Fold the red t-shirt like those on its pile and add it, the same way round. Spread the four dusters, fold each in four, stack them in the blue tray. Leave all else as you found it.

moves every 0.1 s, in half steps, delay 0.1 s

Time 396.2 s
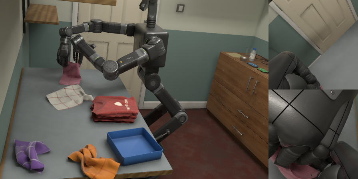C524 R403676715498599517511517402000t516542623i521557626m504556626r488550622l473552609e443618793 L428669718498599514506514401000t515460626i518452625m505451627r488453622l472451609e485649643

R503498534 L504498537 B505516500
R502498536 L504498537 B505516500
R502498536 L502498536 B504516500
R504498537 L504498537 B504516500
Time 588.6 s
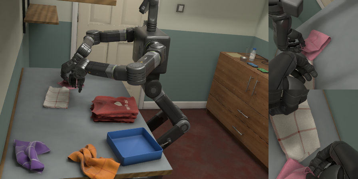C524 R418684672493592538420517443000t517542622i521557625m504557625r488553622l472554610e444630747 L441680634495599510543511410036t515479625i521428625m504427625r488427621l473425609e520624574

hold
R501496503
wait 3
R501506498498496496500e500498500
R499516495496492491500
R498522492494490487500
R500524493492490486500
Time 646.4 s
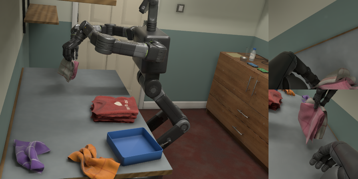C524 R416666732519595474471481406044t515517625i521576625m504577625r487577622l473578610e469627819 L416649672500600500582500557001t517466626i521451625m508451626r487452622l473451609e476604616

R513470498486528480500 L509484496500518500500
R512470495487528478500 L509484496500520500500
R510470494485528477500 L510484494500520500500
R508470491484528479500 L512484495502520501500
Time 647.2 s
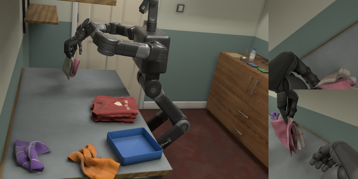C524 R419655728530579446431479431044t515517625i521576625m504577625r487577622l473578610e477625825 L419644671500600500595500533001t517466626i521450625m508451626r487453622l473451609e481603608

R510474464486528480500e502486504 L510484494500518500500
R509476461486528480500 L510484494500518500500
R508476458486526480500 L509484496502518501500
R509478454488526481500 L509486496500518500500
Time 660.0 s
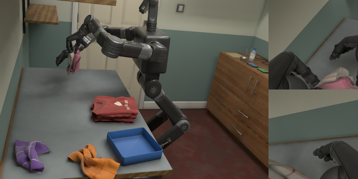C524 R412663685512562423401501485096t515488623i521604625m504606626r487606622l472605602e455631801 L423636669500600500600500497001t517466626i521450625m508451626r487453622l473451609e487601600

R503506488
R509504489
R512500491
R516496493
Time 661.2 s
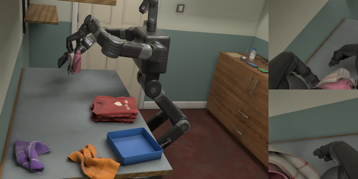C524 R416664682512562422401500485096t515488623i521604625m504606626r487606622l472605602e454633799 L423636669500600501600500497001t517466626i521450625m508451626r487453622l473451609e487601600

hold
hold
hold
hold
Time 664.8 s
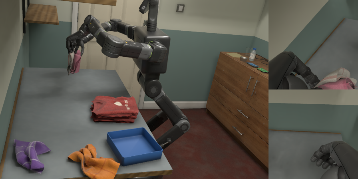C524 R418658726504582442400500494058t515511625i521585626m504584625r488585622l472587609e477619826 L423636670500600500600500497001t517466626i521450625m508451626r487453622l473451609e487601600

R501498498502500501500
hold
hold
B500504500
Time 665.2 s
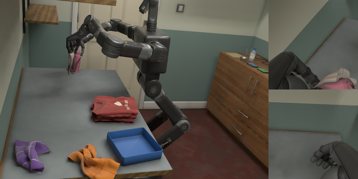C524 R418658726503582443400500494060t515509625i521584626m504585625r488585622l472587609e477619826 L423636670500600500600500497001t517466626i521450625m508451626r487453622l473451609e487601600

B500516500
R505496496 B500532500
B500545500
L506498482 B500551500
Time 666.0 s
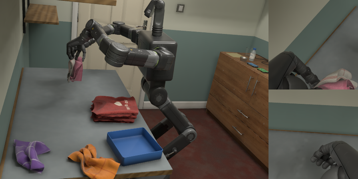C524 R426658695503582443400499493060t515509625i521584626m504585625r488585622l472587609e485618796 L431636638500600501600500497001t517466626i521450625m508451626r487453622l473451609e494601570

hold
hold
hold
hold
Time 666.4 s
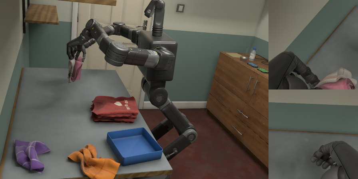C524 R425658697503582443400500494060t515509625i521584626m504585625r488585622l472587609e485618796 L430636640500600500600500497001t517466626i521450625m508451626r487453622l473451609e494601570

hold
hold
hold
hold
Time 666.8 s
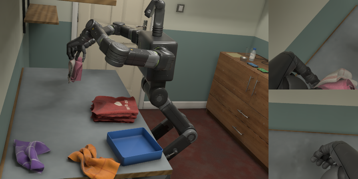C524 R426658696503582443400500493060t515509625i521584626m504585625r488585622l472587609e485618796 L430636639500600501600500497001t517466626i521450625m508451626r487453622l473451609e494601569

hold
hold
hold
hold
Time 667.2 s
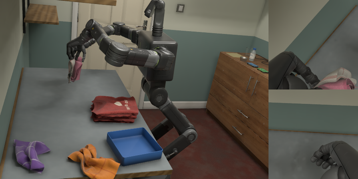C524 R426658696503582443400500494060t515509625i521584626m504585625r488585622l472587609e485618796 L430636639500600500600500497001t517466626i521450625m508451626r487453622l473451609e494601569

hold
hold
hold
L510496487500492500500
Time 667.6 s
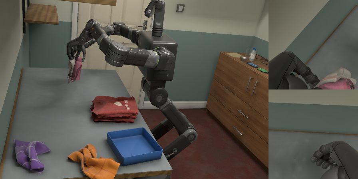C524 R426658696503582443400500494060t515509625i521584626m504585625r488585622l472587609e485618796 L430636639500600500600500497001t517466626i521450625m508451626r487453622l473451609e494601569

L517496475500484500500
L523496465500478500500
L526496464500478500500
L527496462500476500500
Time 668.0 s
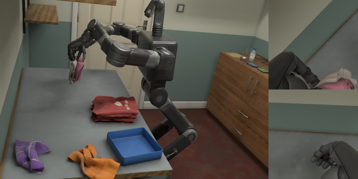C524 R426658696503582443400500494060t515509625i521584626m504585625r488585622l472587609e485618796 L434636633500600501599500511001t517466626i521450625m508451626r487453622l473451609e497601566

L528496461500474500500
L531496460500472500500
L532496458500470500500
L535496456498468499500
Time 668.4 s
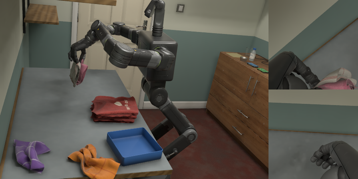C524 R426658696503582443400500494060t515509625i521584626m504585625r488585622l472587609e485618796 L439636625499600501596500530001t517466626i521450625m508451626r487453622l473451609e500600563

L536496454498468499500e522488483
L536496454500466500500
L538496455500466500500
L541496454498464499500e523484485
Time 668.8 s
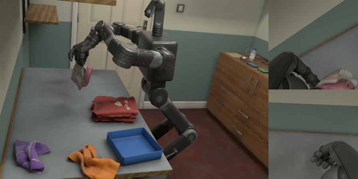C524 R426658696503582443400500494060t515509625i521584626m504585625r488585622l472587609e485619796 L445635617499600500587500549001t517466626i521450625m508451626r487453622l473451609e504599560

L541496454498464499500e530468485
L541496454501464498500e532462489
L543496455501462498500e531464491
L543498455500462500500e531468491
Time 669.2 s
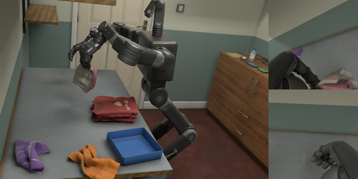C524 R426658696503582443400500494060t515509625i521584626m504585625r488585622l472587609e485618796 L454635607500600500570500572001t516466626i521451625m508451626r487453622l473451609e511592556

L543498455498462499500e531470491
L544496457498462499500e533468492
L545498459500462500500e532472493
L548498459500462500500e536474491
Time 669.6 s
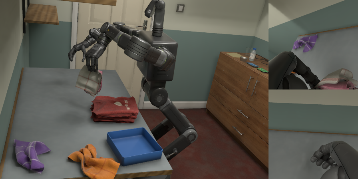C524 R426658696503582443400500494060t515509625i521584626m504585625r488585622l472587609e485619796 L462635599499600500551500586001t516466626i521451625m508451626r487453622l473451609e516588555

L548498459501460498500e534474494
L548498461499462497500e533474496
L547498463498462499500e534474497
L548498466500462500500e534478497
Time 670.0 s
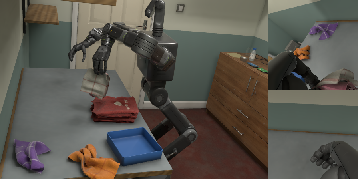C524 R426658696503582443400500494060t515509625i521584626m504585625r488585622l472587609e485619796 L472635590500600500523500597001t516466626i521451625m508451626r487452622l473451609e525581553

L547496467500464500500e535480495
L549498468500464500500e536478498
L548500470498466499500e536478498
L547498472500466500500e535482500
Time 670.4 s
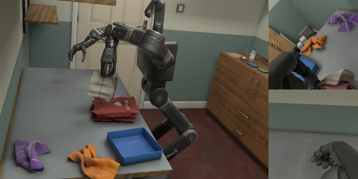C524 R426658696503582443400500494060t515509625i521584626m504585625r488585622l472587609e485618796 L482635584499600500497500600001t515466626i521451625m508451626r487452622l473451609e533577552

L546498474501466498500e536484498
L545498475501468498500e533492496
L544498477498470499500
L541498478498472499500
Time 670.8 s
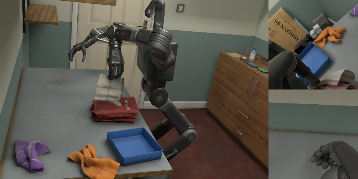C524 R426658696503582443400500494060t515509625i521584626m504585625r488585622l472587609e485619796 L490635579500600500477500597001t515466625i521451625m508451626r487452622l473451609e539575551

L540498480500472500500e528504491
L536498482500474500500e530496497
L535498484500476500500e531492499
L533500487501478498500e528494500
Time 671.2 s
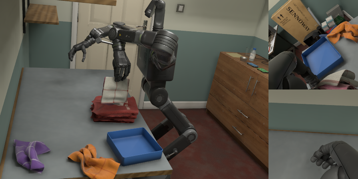C524 R426658696503582443400500494060t515509625i521584626m504585625r488585622l472587609e485618796 L499635575499600500457500590001t515466625i521451625m508451626r487452622l473451609e546576549

L528498489501480498500e525492501
L518498492
L506498497498494499500
hold
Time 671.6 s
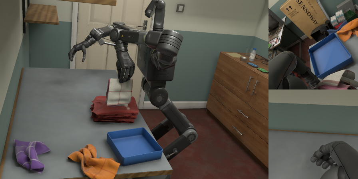C524 R426658696503582443400499494060t515509625i521584626m504585625r488585622l472587609e485618796 L503635573500600500449500586001t514466625i521451625m508451626r487452622l473451609e550575549

hold
hold
hold
hold
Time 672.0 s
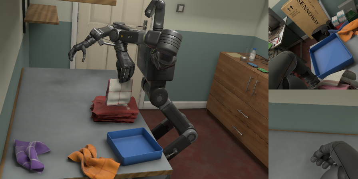C524 R426658696503582443400500494060t515509625i521584626m504585625r488585622l472587609e485618796 L502635573500600500449501586001t514466625i521451625m508451626r487452622l473451609e549575549

L498500499
hold
hold
L500498500
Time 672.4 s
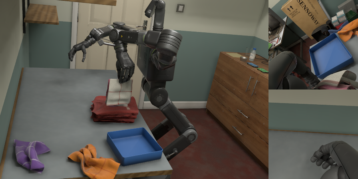C524 R426658696503582443400500494060t515509625i521584626m504585625r488585622l472587609e485618796 L502635573500600500449501586001t514466625i521451625m508451626r487452622l473451609e549575549

hold
hold
hold
hold
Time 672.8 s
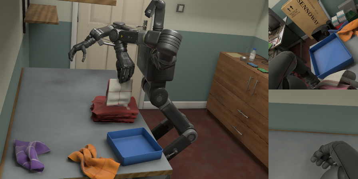C524 R426658696503582443400500494060t515509625i521584626m504585625r488585622l472587609e485618796 L502635573500600500449501586001t514466625i521451625m508451626r487452622l473451609e549575549

hold
hold
hold
hold
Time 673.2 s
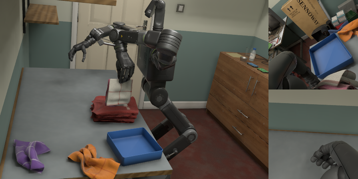C524 R426658696503582443400500494060t515509625i521584626m504585625r488585622l472587609e485618796 L502635573500600500449501586001t514466625i521451625m508451626r487452622l473451609e549575549

hold
hold
hold
L493500496505504503500
L489500491509508505500
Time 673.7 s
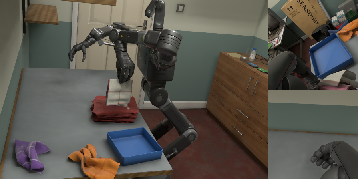C524 R426658696503582443400500494060t515509625i521584626m504585625r488585622l472587609e485618796 L502635573500600500449500586001t514466625i521451625m508451626r487452622l473451609e549575549

L487500487511510504500
L485500486510510503500e509528485
L483502485511510504500e511534481
L484502484512510507500e516538481
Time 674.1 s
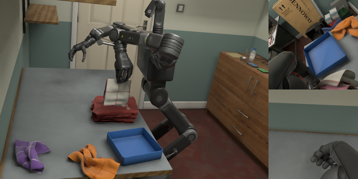C524 R426658696503582443400499494060t515509625i521584626m504585625r488585622l472587609e485618796 L499635571498600507455492589001t515466625i521451625m508451626r487452622l473451609e552581546

L485502482512510507500
L484502479515512506500e519540483
L485502477515512506500e519544483
L486504476515514506500e521546484
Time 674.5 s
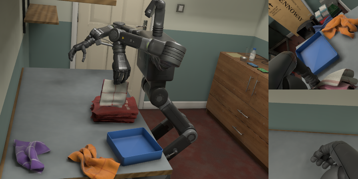C524 R426658696503582443400500494060t515509625i521584626m504585625r488585622l472587609e485618796 L496636568495599516462483591001t515466625i521451625m508451626r487452622l473451609e555586543

L487502474515514506500e520546486
L489502472517514507500e522548487
L489504472517514507500
L490504471517514507500
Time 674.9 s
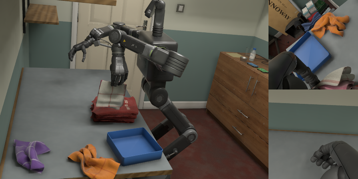C524 R426658696503582443400499494060t515509625i521584626m504585625r488585622l472587609e485619796 L493637563492595530473470591001t515467626i521451625m508451626r487452622l473451609e560598540

L491504469515516506500
L493504465514520504500
L495504457512522503500
L498502452511522502500
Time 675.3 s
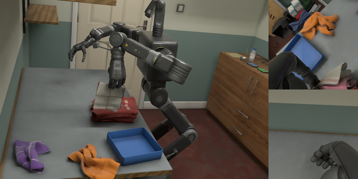C524 R426658696503582443400499494060t515509625i521584626m504585625r488585622l472587609e485619796 L491638556494591541486459590001t515467626i521451625m508451626r487452622l473451609e564604539

L501502447511522502500
L505502445511524502500
L512504444511522502500
L517504447507516500500
